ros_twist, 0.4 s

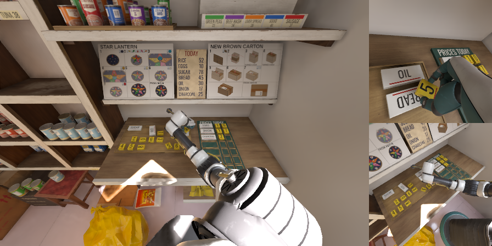R 500 -524 61, 18 -1 -98, 6 -100 2, 17, tips 15 26 124, 15 70 125, 6 45 63, -10 43 56, -22 42 50. Base. Head -45 40. Camera 51 -66 660, 54 -54 -65, -71 -71 0

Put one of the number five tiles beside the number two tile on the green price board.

twist: {linear: {x: -0.003, y: 0.001, z: 0.002}, angular: {x: -0.01, y: 0.00, z: -0.01}}
gripper: {position: 0.001}
thumb: {thumb_x: 0.000, thumb_y: 0.000, thumb_z: 0.000}
index: {index_x: 0.000, index_y: 0.000, index_z: 0.000}
middle: {middle_x: 0.000, middle_y: 0.000, middle_z: 0.000}
ring: {ring_x: 0.000, ring_y: 0.000, ring_z: 0.000}
little: {little_x: 0.000, little_y: 0.000, little_z: 0.000}
cmd_vel: {linear: {x: -0.009, y: 0.014}, angular: {z: -0.240}}
head: {pan: 0.00, tilt: 0.00}
